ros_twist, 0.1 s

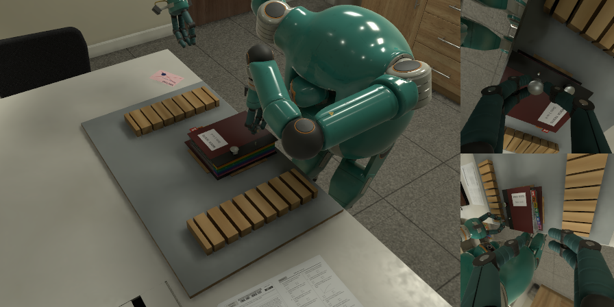R 280 -411 295, 5 50 -87, -11 -86 -50, 35, tips 0 -27 145, 12 25 146, -12 26 146. L 276 -86 140, -1 0 -100, 95 31 -1, 17, tips 0 17 145, 12 -16 147, -12 -17 147. Base. Camera 983 644 947, -47 -57 -67, -77 64 0

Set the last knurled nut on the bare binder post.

right_twist: {linear: {x: 0.000, y: 0.000, z: 0.000}, angular: {x: 0.00, y: 0.00, z: 0.00}}
right_gripper: {position: 0.036}
right_thumb: {thumb_x: 0.000, thumb_y: 0.000, thumb_z: 0.000}
right_index: {index_x: 0.000, index_y: 0.000, index_z: 0.000}
right_middle: {middle_x: 0.000, middle_y: 0.000, middle_z: 0.000}
left_twist: {linear: {x: -0.002, y: 0.000, z: -0.012}, angular: {x: 0.00, y: 0.00, z: 0.00}}
left_gripper: {position: 0.002}
left_thumb: {thumb_x: 0.000, thumb_y: 0.000, thumb_z: 0.000}
left_index: {index_x: 0.000, index_y: 0.000, index_z: 0.000}
left_middle: {middle_x: 0.000, middle_y: 0.000, middle_z: 0.000}
cmd_vel: {linear: {x: 0.000, y: 0.000}, angular: {z: 0.00}}
